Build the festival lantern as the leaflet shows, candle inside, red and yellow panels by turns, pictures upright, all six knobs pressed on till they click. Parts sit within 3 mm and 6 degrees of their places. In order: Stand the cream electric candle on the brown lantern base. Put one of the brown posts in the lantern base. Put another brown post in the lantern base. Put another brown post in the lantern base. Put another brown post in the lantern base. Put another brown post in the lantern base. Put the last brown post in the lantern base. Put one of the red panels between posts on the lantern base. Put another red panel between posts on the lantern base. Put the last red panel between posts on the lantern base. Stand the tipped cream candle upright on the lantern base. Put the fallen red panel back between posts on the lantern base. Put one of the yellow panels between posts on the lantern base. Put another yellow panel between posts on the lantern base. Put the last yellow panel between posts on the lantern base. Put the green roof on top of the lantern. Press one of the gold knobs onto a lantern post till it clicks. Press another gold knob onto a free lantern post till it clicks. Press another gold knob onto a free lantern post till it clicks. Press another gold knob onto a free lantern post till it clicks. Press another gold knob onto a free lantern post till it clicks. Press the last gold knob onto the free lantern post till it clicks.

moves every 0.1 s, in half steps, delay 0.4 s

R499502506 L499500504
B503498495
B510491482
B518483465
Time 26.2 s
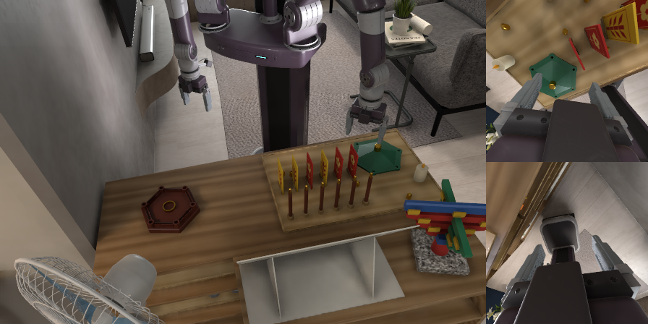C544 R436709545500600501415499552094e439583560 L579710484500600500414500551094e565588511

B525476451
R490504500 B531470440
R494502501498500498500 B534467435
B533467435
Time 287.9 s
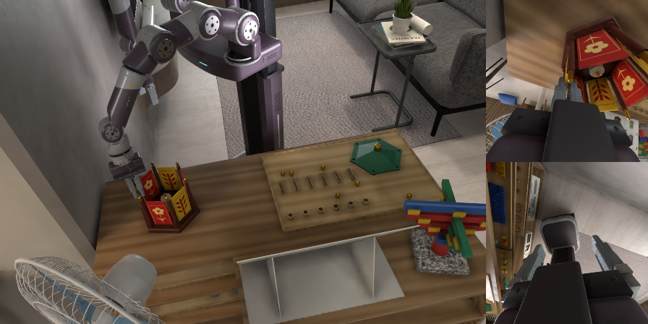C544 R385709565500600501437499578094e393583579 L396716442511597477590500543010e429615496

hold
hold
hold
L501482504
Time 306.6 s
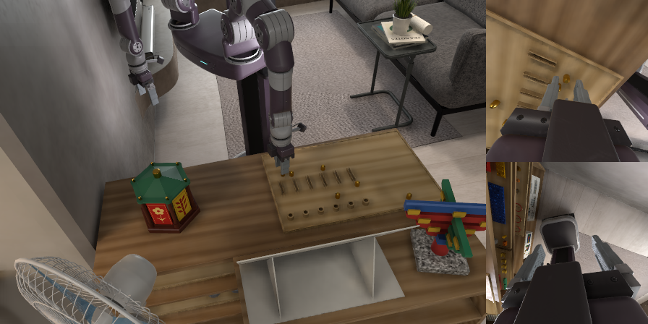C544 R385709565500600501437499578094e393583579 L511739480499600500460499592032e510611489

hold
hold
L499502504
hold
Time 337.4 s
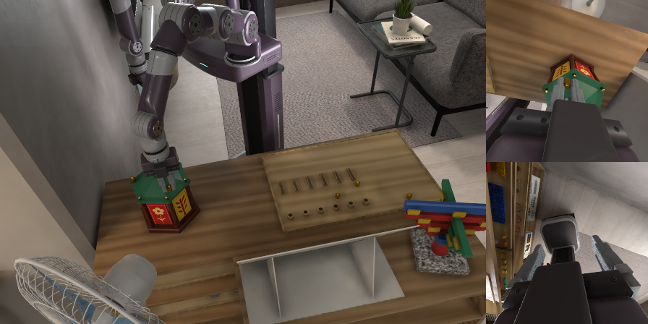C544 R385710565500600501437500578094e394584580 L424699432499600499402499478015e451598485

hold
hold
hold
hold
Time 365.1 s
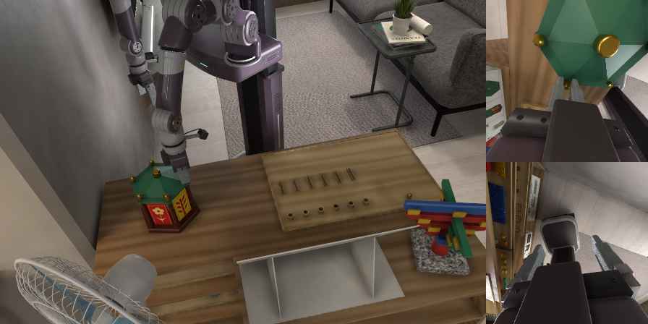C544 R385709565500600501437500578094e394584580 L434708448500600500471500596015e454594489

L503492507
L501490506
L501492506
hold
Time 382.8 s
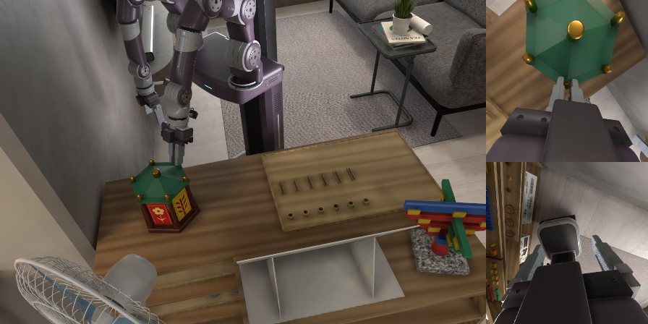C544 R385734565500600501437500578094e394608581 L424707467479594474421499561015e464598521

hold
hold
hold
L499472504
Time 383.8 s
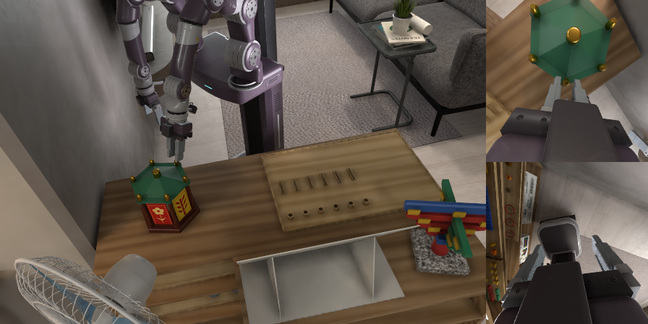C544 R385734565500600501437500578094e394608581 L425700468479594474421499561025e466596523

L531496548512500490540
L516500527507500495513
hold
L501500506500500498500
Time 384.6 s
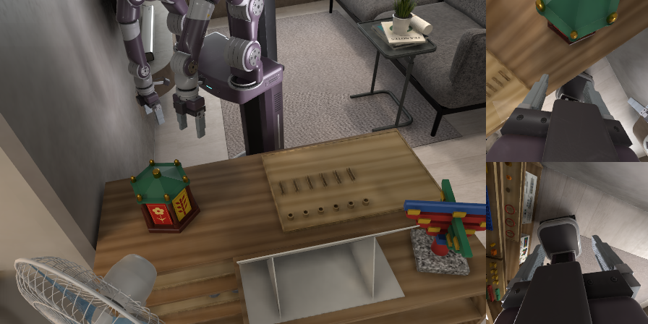C544 R385734565500600501437500578094e394608581 L439692486491599488421500561070e476588537

hold
hold
hold
hold
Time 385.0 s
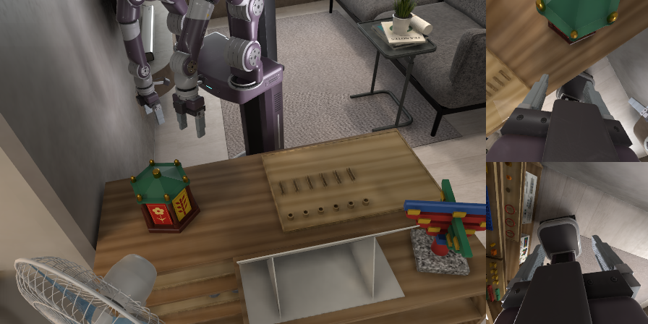C544 R385734565500600501437500578094e394608581 L439692486492599488421501561070e476588537

hold
hold
hold
hold
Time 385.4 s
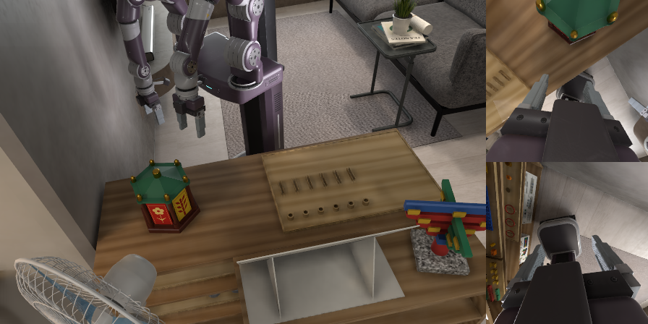C544 R385734565500600501437500578094e394608581 L439692486492599488421501561070e476588537

done
